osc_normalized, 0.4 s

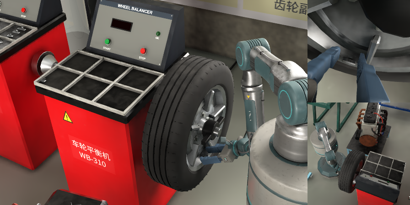R 445 -233 464, 86 -5 -51, 2 -99 13, 50. Camera -184 1064 1833, 45 -66 -61, -85 -52 -7

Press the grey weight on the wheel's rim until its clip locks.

[-0.064, 0.017, 0.073, 0.000, 0.000, 0.000, -0.11]
